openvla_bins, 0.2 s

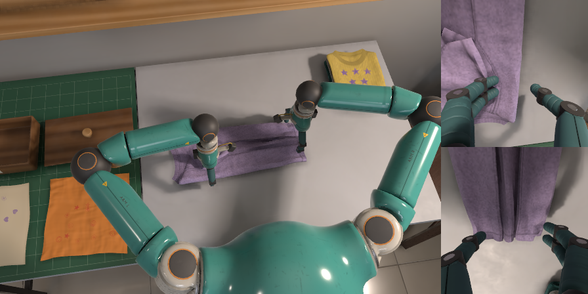R 241 -43 1229, 1 42 91, -18 -89 42, 96, tips 0 -57 146, 12 56 147, -12 56 147. L -33 79 1180, 3 56 83, 19 81 -55, 52, tips 0 35 145, 12 -34 147, -12 -34 147. Base. Camera 1140, 0 -42 -91

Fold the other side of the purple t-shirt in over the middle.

127 132 126 128 127 128 179 128 129 128 128 129 128 128 129 128 128 128 128 128 128 128 105 128 128 128 128 128 128 128 128 128 128 128 128
